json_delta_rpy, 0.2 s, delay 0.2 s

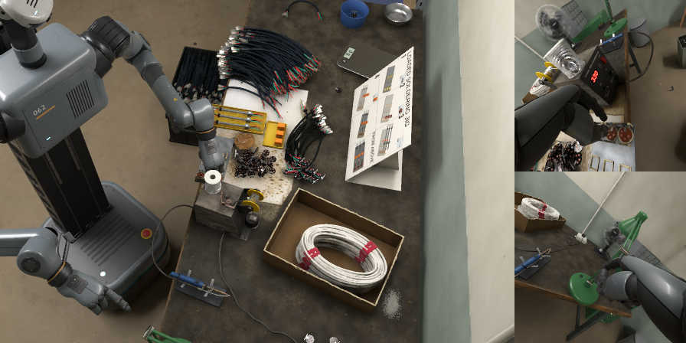R 528 -266 955, 26 5 -96, 94 20 27, 0, tips 35 77 94, 30 110 120, 6 40 64, -13 37 60. L 386 270 802, 0 0 -100, -89 45 0, 0, tips 17 -35 123, 24 -58 125, 6 -44 75, -13 -40 67. Base. Camera 1079 -409 2322, -32 44 -84, 76 64 4

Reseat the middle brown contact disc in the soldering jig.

{"left": {"position": {"x": 0.2, "y": 0.1, "z": -8.6}, "rotation": {"roll": 0.0, "pitch": 0.0, "yaw": -0.6}}}
